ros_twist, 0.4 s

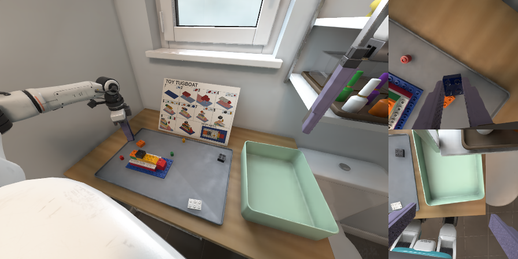R 426 -112 359, 0 0 -100, 0 -100 0, 128. L 385 576 65, 1 0 -100, 60 80 0, 30. Base. Head 31 40. Camera 143 45 515, 65 40 -64, 52 -85 0

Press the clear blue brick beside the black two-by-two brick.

right_twist: {linear: {x: 0.000, y: 0.000, z: 0.000}, angular: {x: 0.00, y: 0.00, z: 0.00}}
right_gripper: {position: 0.128}
left_twist: {linear: {x: -0.055, y: -0.209, z: 0.112}, angular: {x: 0.01, y: -0.01, z: -0.81}}
left_gripper: {position: 0.018}
cmd_vel: {linear: {x: 0.000, y: 0.000}, angular: {z: 0.000}}
head: {pan: 0.00, tilt: 0.00}
